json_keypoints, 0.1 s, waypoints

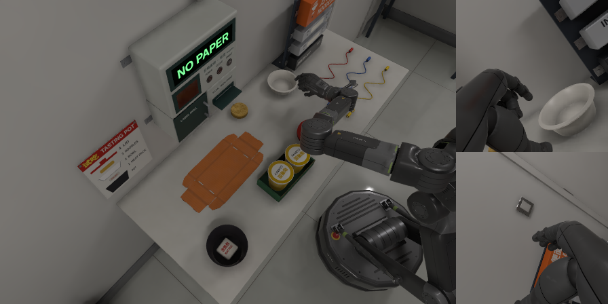R 509 -95 623, 69 72 1, 71 -68 -18, 96, tips 15 -12 123, 21 106 124, 4 106 125, -13 107 122, -28 104 102. L 623 202 104, 57 23 -79, -72 -30 -62, 44, tips 15 -6 125, 15 -87 126, 6 -43 74, -10 -40 66, -21 -39 59. Base. Camera -75 881 1124, 46 -21 -87, -42 -91 0
{"right": {"points": [425.7, -181.4, 621.5, 467.3, -55.4, 633.9, 549.9, -134.0, 612.6], "thumb": [14.9, -12.0, 123.1], "index": [21.1, 105.6, 124.2], "middle": [3.9, 106.3, 125.3], "ring": [-12.5, 106.7, 121.6], "little": [-28.2, 104.4, 102.2]}, "left": {"points": [554.5, 174.1, 198.0, 600.1, 192.6, 84.0, 646.4, 211.9, 123.5], "thumb": [14.8, -6.3, 124.6], "index": [14.9, -86.8, 125.6], "middle": [6.1, -43.5, 74.2], "ring": [-9.9, -40.1, 65.7], "little": [-21.1, -39.2, 59.4]}, "base": [0.0, 0.0, 0.000]}

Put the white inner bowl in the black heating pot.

{"right": {"points": [425.2, -180.7, 622.2, 466.9, -54.7, 634.2, 549.4, -133.3, 612.9]}, "left": {"points": [555.5, 161.6, 194.2, 603.1, 179.1, 80.9, 649.5, 196.4, 120.9], "thumb": [14.8, -6.4, 124.6], "index": [15.0, -87.2, 125.6], "middle": [6.1, -43.3, 72.6], "ring": [-10.0, -40.2, 65.7], "little": [-20.8, -39.6, 59.2]}, "base": [0.0, -0.3, 0.000]}
